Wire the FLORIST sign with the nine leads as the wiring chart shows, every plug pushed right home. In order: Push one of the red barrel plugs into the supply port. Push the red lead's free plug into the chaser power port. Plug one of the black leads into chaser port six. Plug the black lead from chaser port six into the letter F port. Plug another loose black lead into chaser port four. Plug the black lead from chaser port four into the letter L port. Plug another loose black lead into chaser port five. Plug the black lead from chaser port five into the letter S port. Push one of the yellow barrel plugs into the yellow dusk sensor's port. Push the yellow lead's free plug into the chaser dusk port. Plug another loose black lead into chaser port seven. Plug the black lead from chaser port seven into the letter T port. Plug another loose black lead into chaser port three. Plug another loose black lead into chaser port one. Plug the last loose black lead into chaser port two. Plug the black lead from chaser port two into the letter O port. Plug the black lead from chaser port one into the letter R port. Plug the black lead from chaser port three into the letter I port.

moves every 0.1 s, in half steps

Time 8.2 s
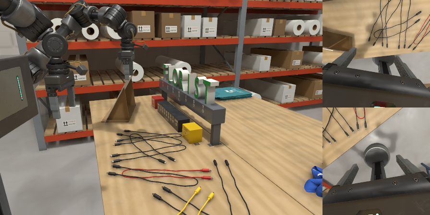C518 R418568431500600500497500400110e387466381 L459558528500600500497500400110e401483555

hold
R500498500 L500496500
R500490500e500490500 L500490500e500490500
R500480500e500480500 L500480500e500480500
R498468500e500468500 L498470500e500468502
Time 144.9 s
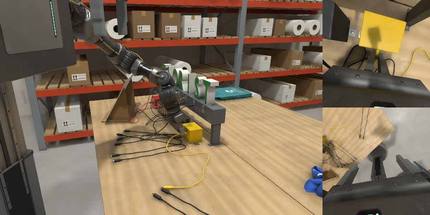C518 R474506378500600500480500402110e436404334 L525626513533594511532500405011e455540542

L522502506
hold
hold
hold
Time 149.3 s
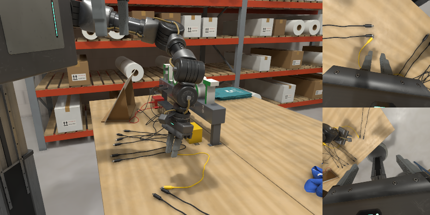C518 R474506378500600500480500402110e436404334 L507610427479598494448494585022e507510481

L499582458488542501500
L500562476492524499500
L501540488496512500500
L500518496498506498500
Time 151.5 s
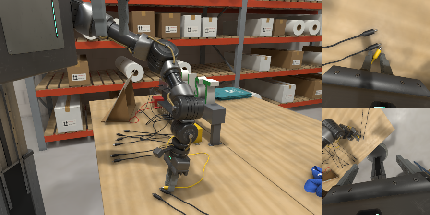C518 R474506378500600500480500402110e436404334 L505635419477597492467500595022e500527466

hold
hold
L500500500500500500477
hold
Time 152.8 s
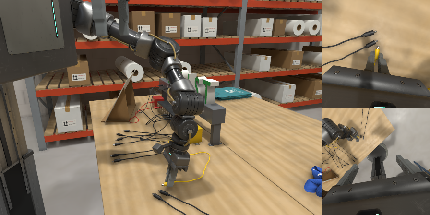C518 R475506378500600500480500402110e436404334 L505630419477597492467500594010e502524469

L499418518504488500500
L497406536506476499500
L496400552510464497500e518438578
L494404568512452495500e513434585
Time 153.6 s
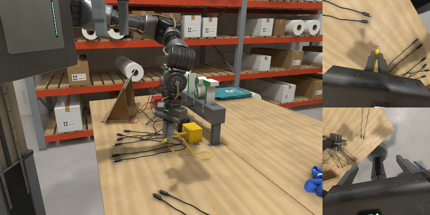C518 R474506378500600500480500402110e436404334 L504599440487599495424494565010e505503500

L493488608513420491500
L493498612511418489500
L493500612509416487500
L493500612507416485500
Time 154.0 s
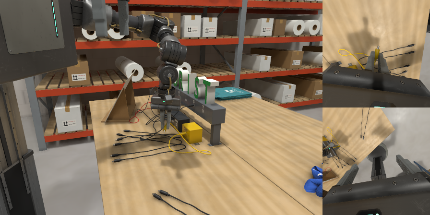C518 R475506378500600500480500402110e436404334 L502596464498600499400498509010e497503520

L495500612505416484500
L493500612503418484500e438488591
L495498610499418484500
L495498610497418482500
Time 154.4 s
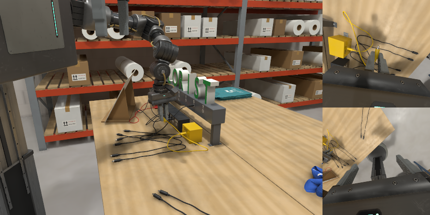C518 R474506378500600500480500402110e436404334 L501596486509600503412509453010e485501538

L493500612496418482500
L493500612494418481500
L493500610492418481500
L495504610490418479500
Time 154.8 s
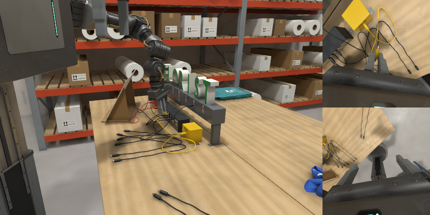C518 R474506378500600500480500402110e436404334 L500596509518598506453515413010e467499554

L495512610488420479500
L495526610486422479500
L497538606484426479500
L506544597486438479500
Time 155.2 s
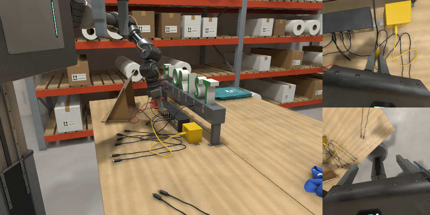C518 R474506378500600500480500402110e436404334 L499601530528596510506509401010e450496563

L517544582487452483500
L527538558491468487500
L533530539495482494500
L530518521498492496500
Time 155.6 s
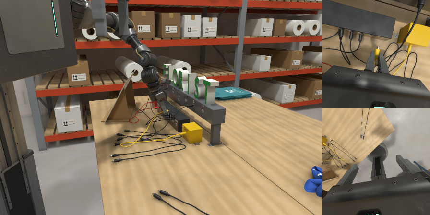C518 R474506378500600500480500402110e436404334 L503609544534593512532501405010e447497564

L523510508
hold
L502500500
hold
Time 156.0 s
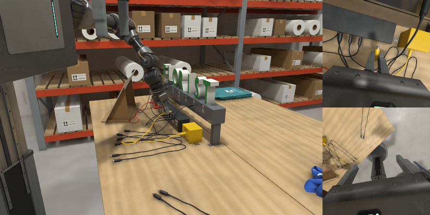C518 R475506378500600500480500402110e436404334 L506610545534593512533500405010e449498564

hold
hold
L502506498500500502500e512500495
L504514494500500506500
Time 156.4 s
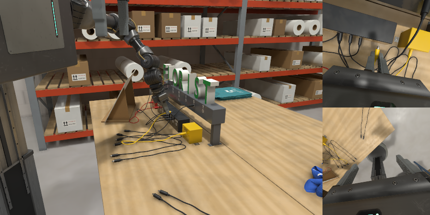C518 R474506378500600500480500402110e436404334 L507611545533593512533500405010e450498563

L507526491497500510500
L505538486495500512500
L509548485495500514500
L509552485495500514500
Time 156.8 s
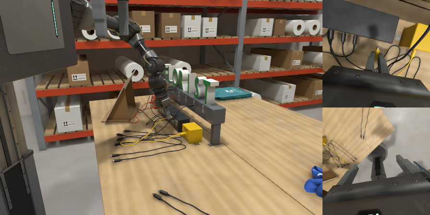C518 R474506378500600500480500402110e436404334 L508619542526596509533500405010e456502560

L511548487497500512500
L511540493497500510500
L510528497
L510518501
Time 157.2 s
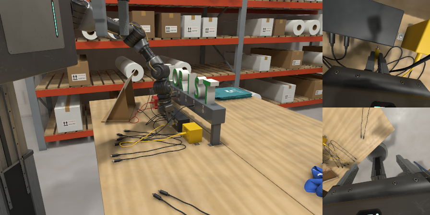C518 R475506378500600500480500402110e436404334 L510626541520598507533500405010e463508555

L512510503
L514506505
L514502505
L515500507
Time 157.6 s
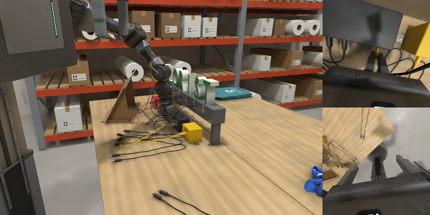C518 R474506378500600500480500402110e436404334 L512627541520598506532500405010e464509553

L521502510
L523502510
L525502510
L525502512
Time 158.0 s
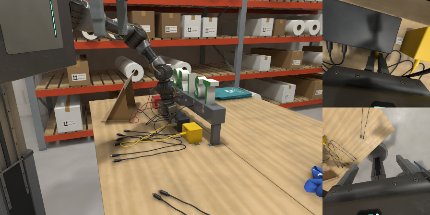C518 R474506378500600500480500402110e436404334 L514627542519598506532500405010e466510552

L521502510
L523502510
hold
hold
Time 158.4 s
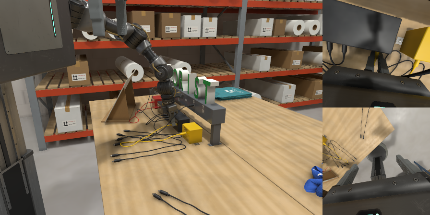C518 R473506378500600500480500402110e436404334 L514627542518598506532500405010e466510552

hold
L514502505
L506502502502498496512
L504502502
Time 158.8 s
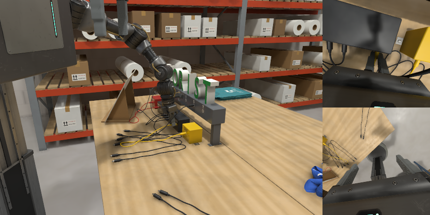C518 R474506378500600500480500402110e436404334 L515627542519598507533500405017e466510552

hold
L498500500
L496498500
hold
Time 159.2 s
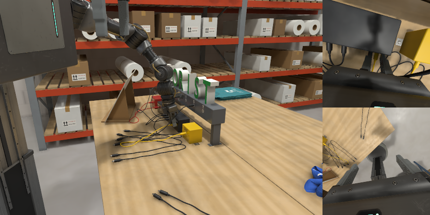C518 R474506378500600500480500402110e436404334 L515627542520598507533500406022e466510552

hold
hold
hold
hold
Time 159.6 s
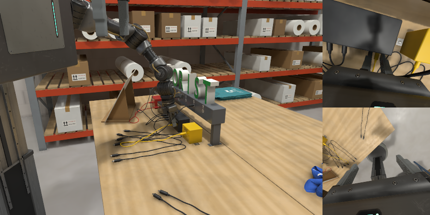C518 R475506378500600500480500402110e436404334 L515627542520598507533500406022e465510552

hold
L498492500
L494486498
L484474495498500502500e493476511
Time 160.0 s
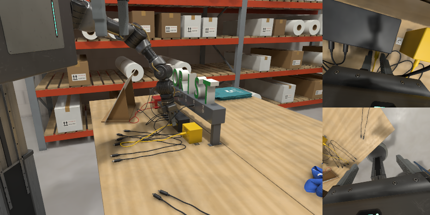C518 R474506378500600500480500402110e436404334 L514626542520598507533500406022e465509553

L471462490498502504500
L451452484497502508500
L432450476499504514500
L412454467501512516500
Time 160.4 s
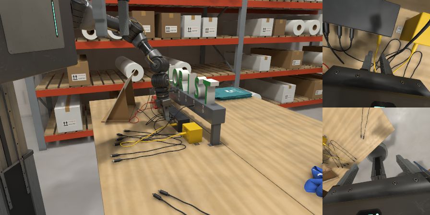C518 R475506378500600500480500402110e436404334 L505618539515599506531501405022e460503558

L397464459503522518500
L383478454506534519500
L378488450510544519500
L374496445510550519500
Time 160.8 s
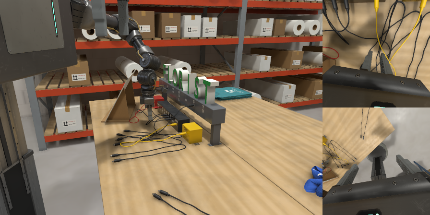C518 R474506378500600500480500402110e436404334 L481612529504600509506509401022e455500561

L374498445510552519500
L374498443508554521500e525522484
L382498442506554521500
L407498436504558520500
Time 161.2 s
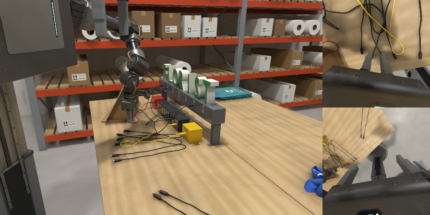C518 R474506378500600500480500402110e436404334 L457612518495599515468512406022e458504558

L438498429501564518500
L481500418495572518500
L515500411491576515500
L542500403487580513500e585524421
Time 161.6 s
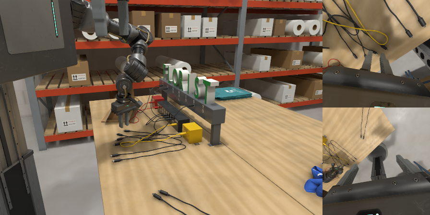C518 R474506378500600500480500402110e436404334 L454612502492599514426504433022e473513546

L554500400485582511500
L561500399485584511500
L561500399483586509500
L561500399483586507500
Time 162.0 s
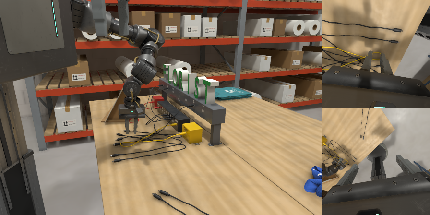C518 R475506378500600500480500402110e436404334 L466612482491599508401493484022e487516530

L560500401483586507500e550498424
L561500399484586505500e549494420
L560500401484586503500
L560500401484586501500
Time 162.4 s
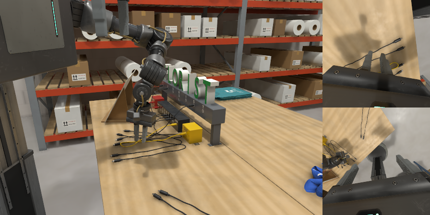C518 R475506378500600500480500402110e436404334 L478612462491600502410491543022e496516515

L561500399484588501500
L561498399484586499500
L559500398484586499500
L557504398486582497500e527486412
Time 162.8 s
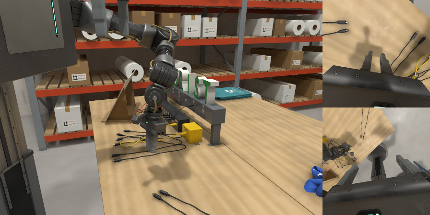C518 R474506378500600500480500402110e436404334 L488612444491600498443497582022e502515499

L555512396488580497500
L549522394494574496500
L545530393498568496500
L534536408502554498500
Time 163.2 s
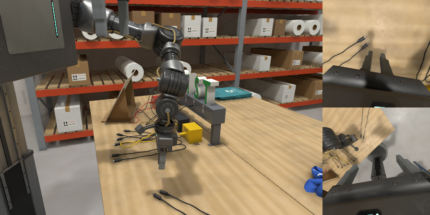C518 R475506378500600500480500402110e436404334 L499617421491600498496502600022e505514477

L524538428502542498500
L514532457502526498500
L508524479502514498500
L504514494
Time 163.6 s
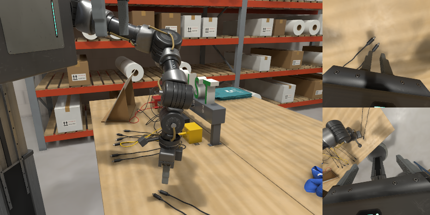C518 R474506378500600500480500402110e436404334 L502623413491600501513500599022e503517462

hold
hold
hold
hold
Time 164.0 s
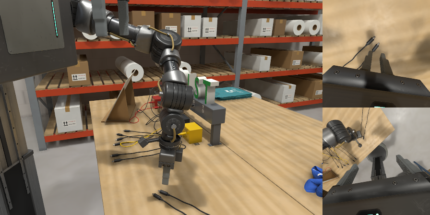C518 R474506378500600500480500402110e436404334 L502623413492600501513500599022e503518461

L498506498500500500509
L496514498
L494524498498498500500
L496532498
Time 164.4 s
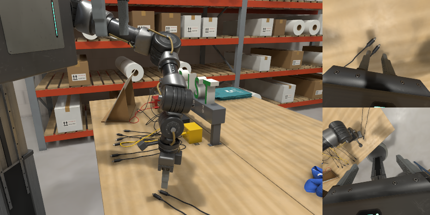C518 R474506378500600500480500402110e436404334 L501626413491600501512500599031e502520460

L496538500500498500500
L496540500
L498534498
L498528500
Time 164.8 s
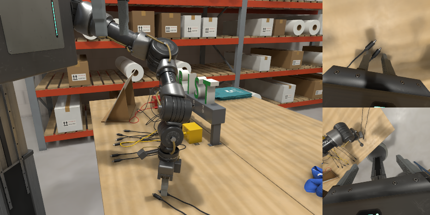C518 R474506378500600500480500402110e436404334 L501634412491600501511500599031e500525458

L500518500
L498516500500500500469
hold
hold
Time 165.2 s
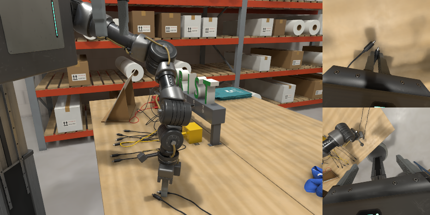C518 R474506378500600500480500402110e436404334 L501636413491600501511500599011e498527458

hold
hold
hold
hold
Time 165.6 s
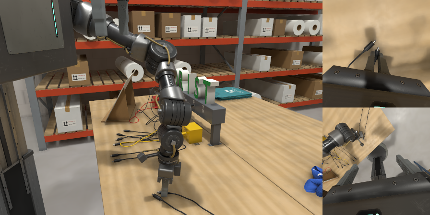C518 R474506378500600500480500402110e436404334 L501636412491600501511500599011e498527457

hold
hold
L500492500
L498484500
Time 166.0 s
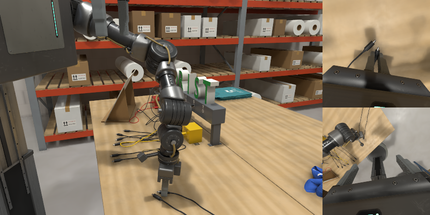C518 R475506378500600500480500402110e436404334 L501635412491600501511500599011e499527458

L500466500
L498452504500498500500
L497438514500488498500
L492434529502476498500e524458548
